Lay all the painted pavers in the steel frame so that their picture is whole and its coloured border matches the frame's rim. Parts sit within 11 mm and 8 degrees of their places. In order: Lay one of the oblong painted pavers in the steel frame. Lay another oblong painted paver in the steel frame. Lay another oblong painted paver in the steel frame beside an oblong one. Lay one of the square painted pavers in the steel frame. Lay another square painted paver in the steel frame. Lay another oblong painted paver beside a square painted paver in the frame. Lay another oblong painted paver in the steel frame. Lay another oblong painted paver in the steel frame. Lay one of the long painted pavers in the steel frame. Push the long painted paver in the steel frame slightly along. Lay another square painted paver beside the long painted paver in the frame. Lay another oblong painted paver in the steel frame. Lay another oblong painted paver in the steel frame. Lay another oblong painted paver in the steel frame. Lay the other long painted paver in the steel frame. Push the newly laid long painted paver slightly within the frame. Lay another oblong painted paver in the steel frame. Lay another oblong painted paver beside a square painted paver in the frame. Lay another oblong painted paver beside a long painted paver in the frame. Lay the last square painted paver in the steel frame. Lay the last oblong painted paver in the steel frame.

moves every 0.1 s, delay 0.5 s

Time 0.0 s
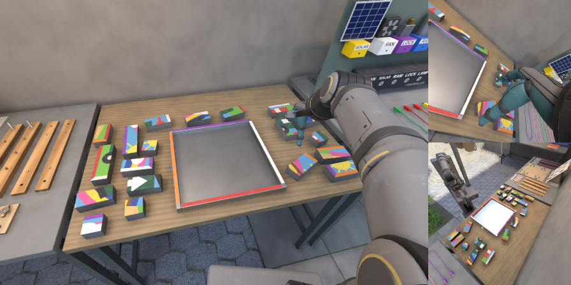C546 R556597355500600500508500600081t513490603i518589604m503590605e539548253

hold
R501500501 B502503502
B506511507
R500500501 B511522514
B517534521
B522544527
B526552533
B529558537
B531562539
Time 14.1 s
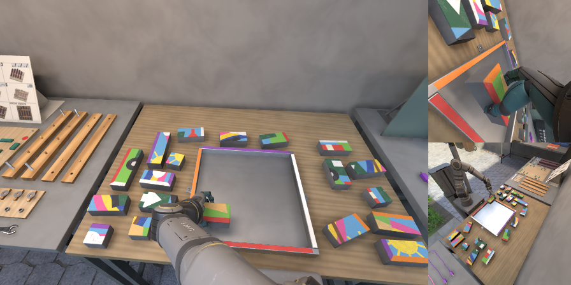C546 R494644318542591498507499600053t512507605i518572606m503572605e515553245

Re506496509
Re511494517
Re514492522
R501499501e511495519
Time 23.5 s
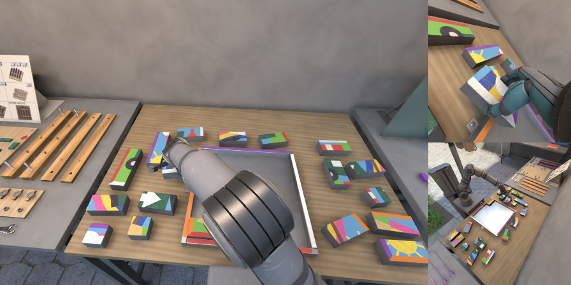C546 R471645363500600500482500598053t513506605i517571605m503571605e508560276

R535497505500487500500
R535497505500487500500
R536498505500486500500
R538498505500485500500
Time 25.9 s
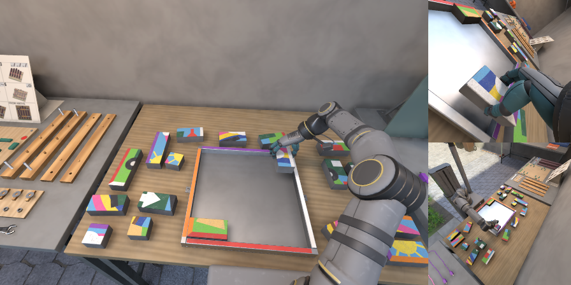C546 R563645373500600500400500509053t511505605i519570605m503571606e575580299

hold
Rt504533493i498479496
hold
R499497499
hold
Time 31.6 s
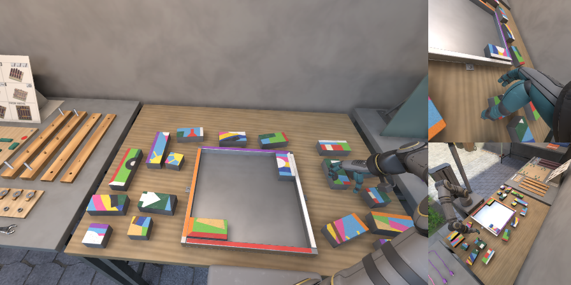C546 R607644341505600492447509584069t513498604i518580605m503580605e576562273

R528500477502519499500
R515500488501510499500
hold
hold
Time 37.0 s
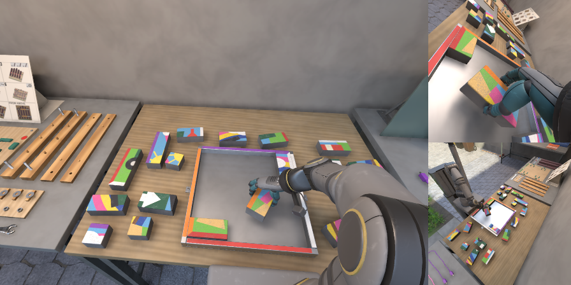C546 R533645330500600500415501552053t513506605i518570606m503571605e539548262

R472502504501491501500e504510523
R486504503e503506515
Re502504508
Rt500532494m501488498
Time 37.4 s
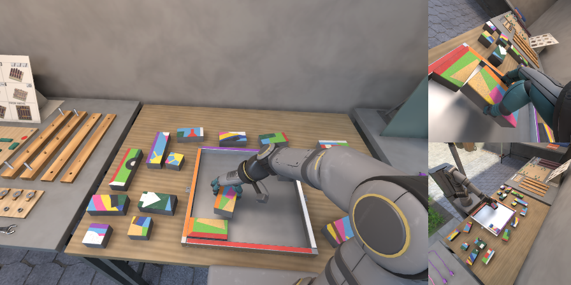C546 R506645334501600499403501523053t513505605i518570606m503571605e548550271

hold
hold
hold
hold
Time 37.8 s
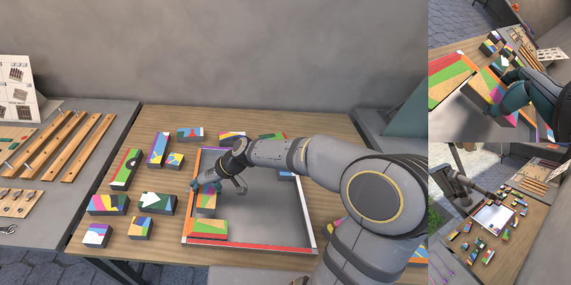C546 R493646336500600500400500509053t513506605i518570606m503571605e551554281

hold
Rt503531494m500487497
hold
R502497499
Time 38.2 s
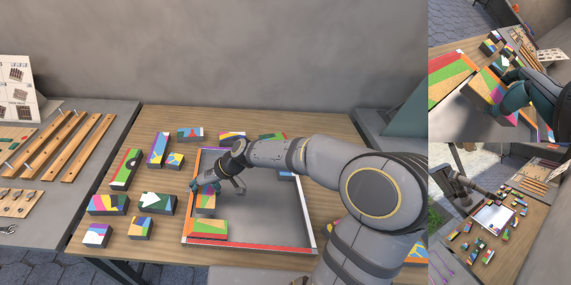C546 R493647336500600500400500509053t512506605i518570606m504571605e552554282

hold
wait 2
R501498500
hold
hold
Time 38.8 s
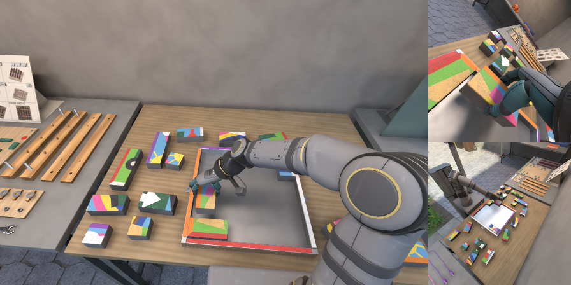C546 R493646336500600500400500509053t512506605i518570606m504571605e552554282

R502501499
R502505498500501499500t503532495
R502509498
R501512498
R501515499
R501518499
R501519500
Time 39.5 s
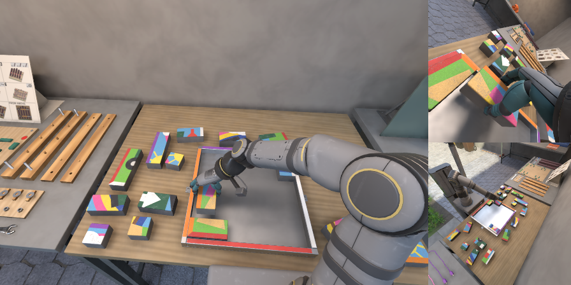C546 R493646336500600500400500509053t512506605i518570606m504571605e552554281

R501518500
R501514500
R501510500t502524497i499485498m500491499
R501505499500500501500t501508500i500495500m500497500
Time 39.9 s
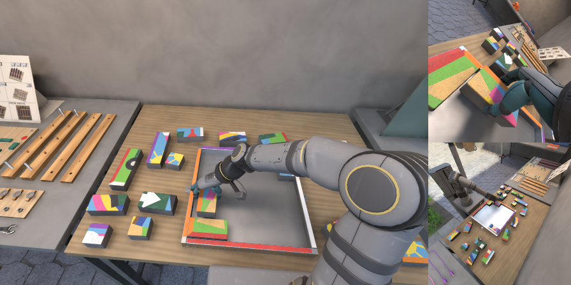C546 R494651335501600500400501510053t513505605i518570606m504571605e553555283

Rt500499500i500501500m500501500
R501499500500500502500t500499500i500501500m500501500
R501497500500500504500t500499500i500502500m500502500
R502494500500500509500t500498500i500502500m500502500
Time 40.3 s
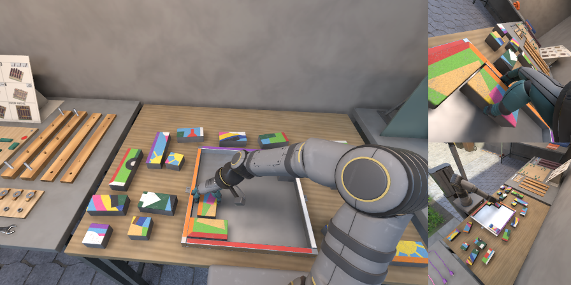C546 R494657335501600500400501510053t513505605i518570606m504571605e555559288

R502490500501500514500t500496500i500506500m500506500
R501489500501500516500t500495500
R498489501502500515500t500499500
R491493501501500511500
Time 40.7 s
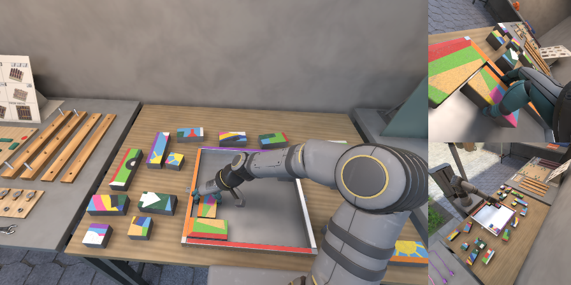C546 R494659335500600500400500510057t513503605i518572606m504572605e556560289

R486496501
R483498501
R483499501t499505500
R488499501t499506500
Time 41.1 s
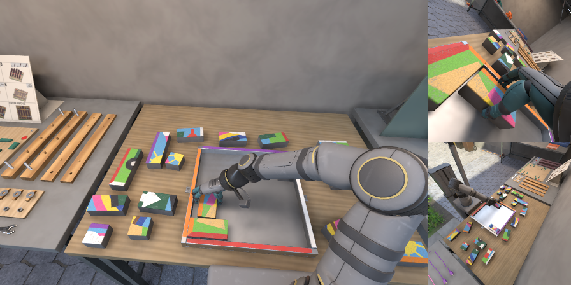C546 R494657335490599501401490510064t513500605i518576606m504576606e564562289

Rt499507500
R499498501
R501497500t500507501
hold
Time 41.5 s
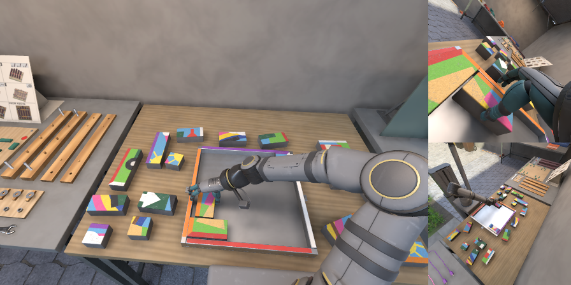C546 R490655335478598502403478510070t513496604i518578606m504578605e568566291

Rt501506501
hold
hold
R500494500t501504501i500502500m500502500
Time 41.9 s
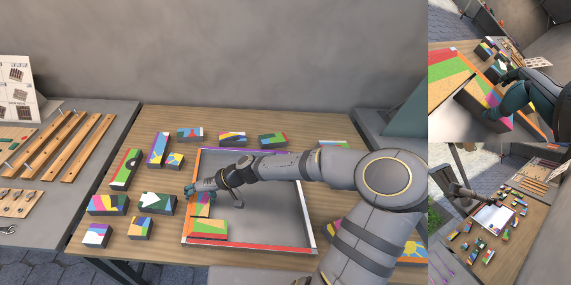C546 R487655335478598502403478510068t512498604i518578606m504578605e567566292

R498489499500500499500t501503501
R491483496500500497500
R481481492500499494500
R465484484499498491500t500501500
R451489478499498489500t500497500
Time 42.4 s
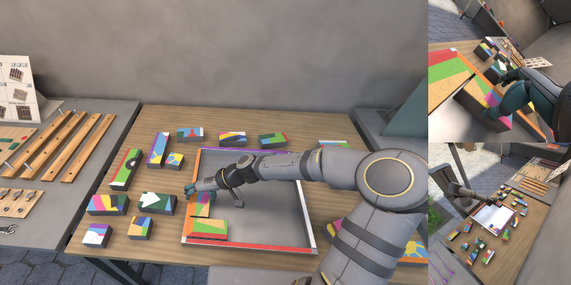C546 R487654335478597502403478510067t512499604i518578606m504578605e567566292

R442495474499498490500
R439497473500499491500
R441499473500499493500
R443499474500499494500
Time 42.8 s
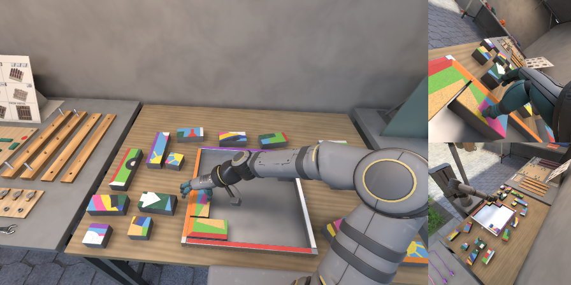C546 R484649334482598502402482509066t513502605i518580606m504580605e563562289

R445499474500499496500
R449499476500499497500
R458503480500499498500
R469507485500500498500
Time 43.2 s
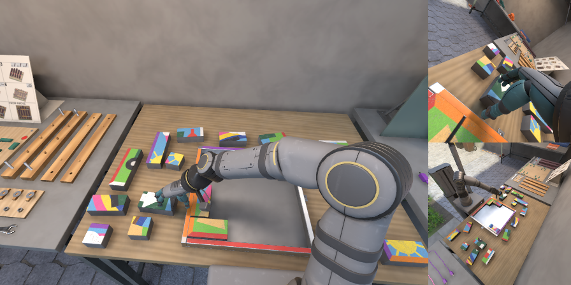C546 R466647326494600500400494507069t513499605i518580606m504580605e547557288

R482510491
R492511496
R499508499
hold
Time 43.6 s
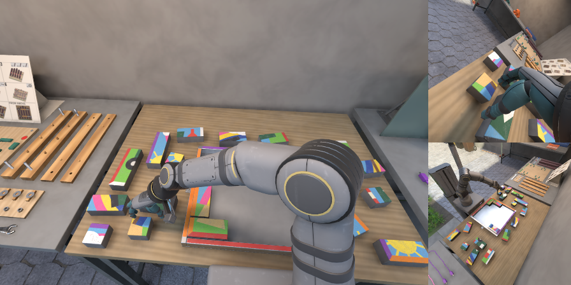C546 R448647318499600500400499506069t513498605i518580606m504580605e533556287

hold
hold
hold
hold
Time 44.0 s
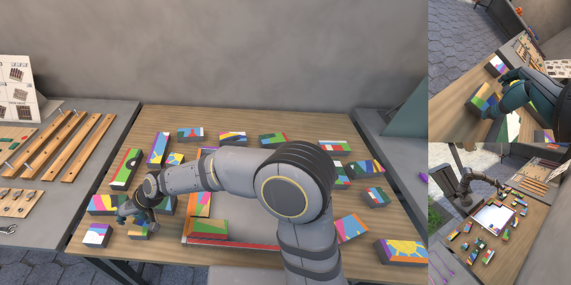C546 R441651315501600500400501507069t513498605i518580606m504580605e525558288

hold
R501504500
R501509500500499501500
R502516500
R502520501i500498500m500498500
R502520501t500502500i500496500m500496500
R501517501m500495500
R501510500i500496500m500495500
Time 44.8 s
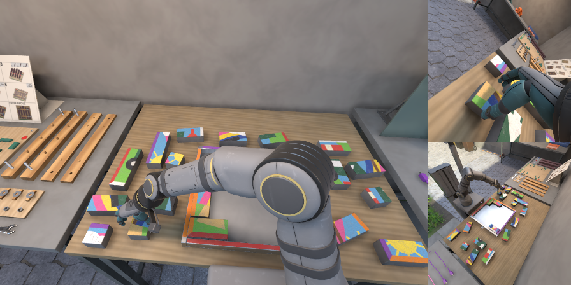C546 R441651315500600500400500507069t513498605i518580606m504580605e525559289

R501505500t500502500i500496500m500495500
Ri500496500m500495500
Ri500496500m500495500
Rt500501499i500501500m500500499
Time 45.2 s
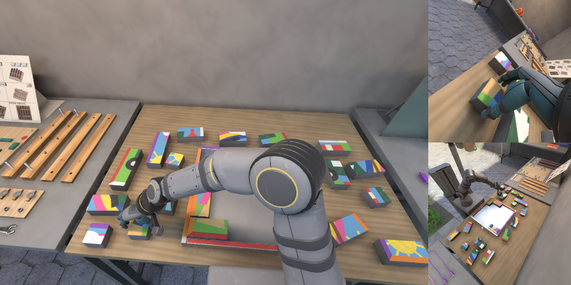C546 R442657315500600500400500506067t513499605i518578606m504578605e525562293

Rm500501500
Rt500502500
Rt499505500
hold
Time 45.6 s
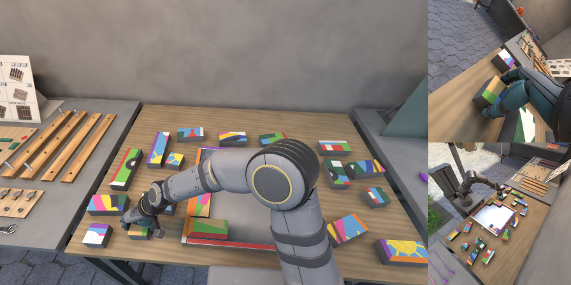C546 R442660315500600500400500506060t513501605i518574606m504573606e524563295

Rt500504500i500498500m500498500
Rt500512500i499492500m500495499
Rt501521498i499486499m500492498
Rt501523498i499486499m500491499
R501498501t501524497i500485499m500490499
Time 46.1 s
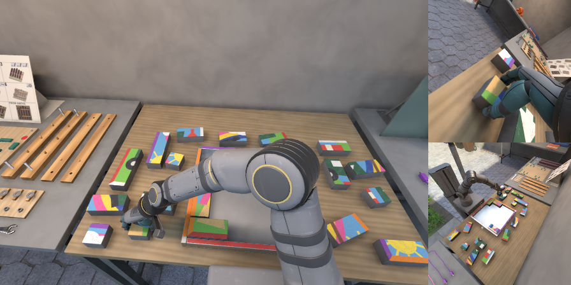C546 R442660315500600500400500506059t513503605i518574606m504573605e524563295

R502493501
R505487501m500490498
R514478502
R526470504
R540465508
R551465510500501500500e537478470
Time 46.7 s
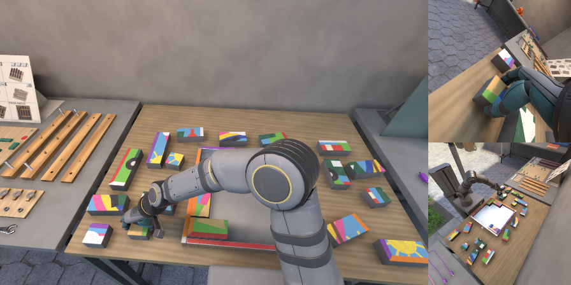C546 R442660315500600500400500506053t513506605i517572606m503572605e524563295

R559473511e536481467
R563482512e531484467
R566490512e525488469
R569495513499501500500e518490470
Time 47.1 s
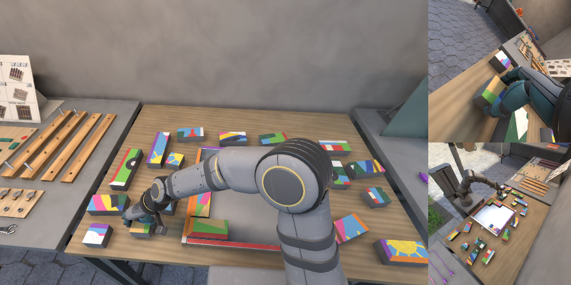C546 R444656315500600500400500506053t513506605i518571606m503572605e528560291

R572498513e511491470
R574499514e503493472
R574499513500501500500
R570499513
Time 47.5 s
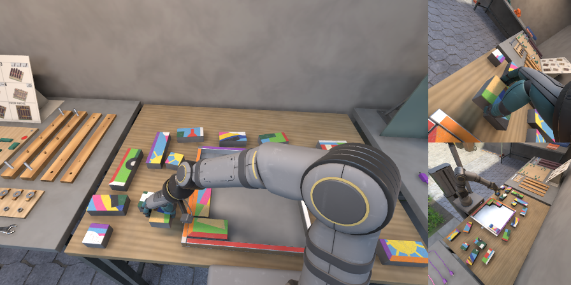C546 R463645319499600500400499507053t513506605i518571606m503571605e540553281

R557500510
R542500508
R525503505
R513504503
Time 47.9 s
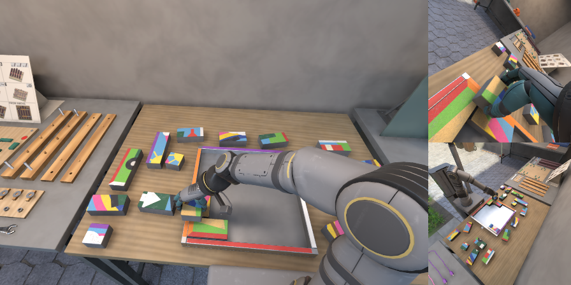C546 R486645323499600500400499507053t513506605i518571606m503571605e545550272

R505504501
hold
R500500500
hold
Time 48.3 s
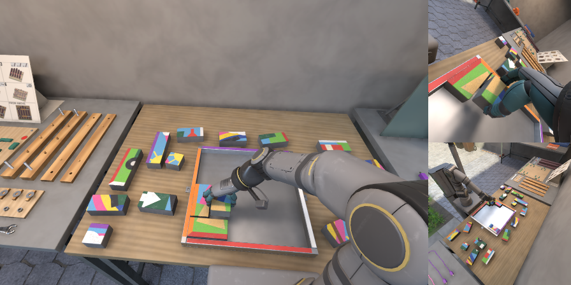C546 R504645326499600500400499508053t513506605i518571606m503571605e545549268

hold
hold
hold
R501502501
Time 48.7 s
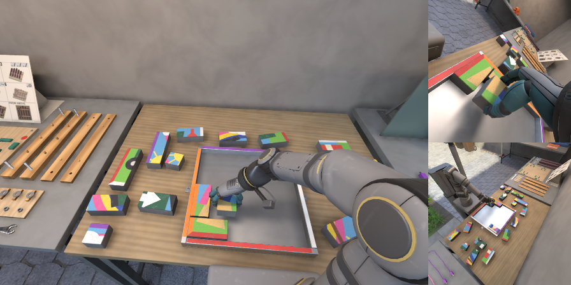C546 R509646327499600500400499508053t513506605i518571606m503571605e548549269

R500506501500499500500
R500510501
R500513500
R501516499
R501519499
R501520499
R500519499t500524497
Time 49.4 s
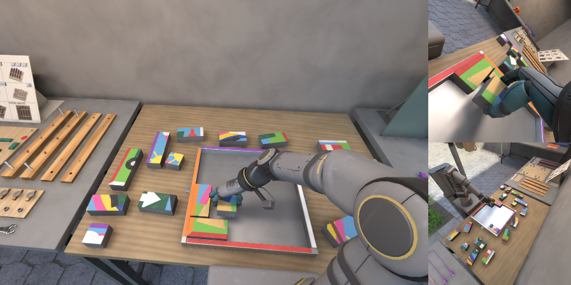C546 R509647327500600500400500508053t513506605i518571606m503571605e549550270

R500515499
R500511499t500519498i500489499m500493499
Rt500506500i500496500m500498500
Rt501499500i500501500m500501500
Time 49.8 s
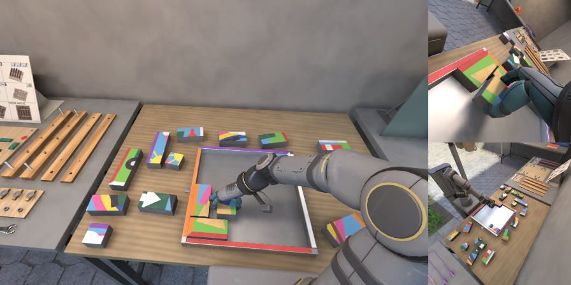C546 R508652326499600500400499507053t513506605i518571606m503571605e554552274

R501498501500500502500t501499500i500501500m500501500
R501497501500500504500t501498500i500502500m500502500
R502493500500500509500t500498500i500502500m500502500
R502490500501500513500t500496500i500504500m500504500
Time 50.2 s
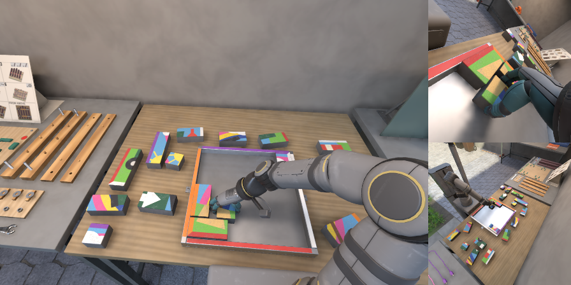C546 R508658326499600500400499507053t512506605i518571606m503572605e558555279

R501489500501500516500
R498490501501500515500t500498500i500503500m500504500
R491493501501500510500m500502500
R484497502
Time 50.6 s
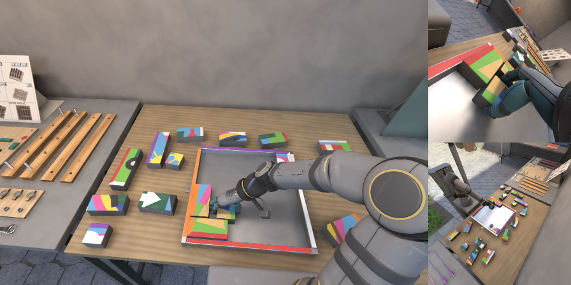C546 R508659326498600500400498507058t513503605i518573606m503574605e559555279

R481499501500500502500
R482500501t500502500
R488499501t500503500
hold
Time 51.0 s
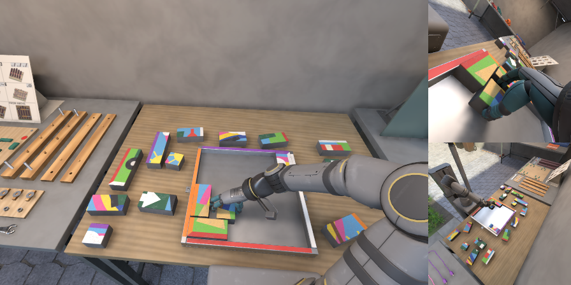C546 R508655326482598501402482507065t513500605i518577606m503577605e566558278

R499498501
R502497500t500504501
Rt500505501
hold
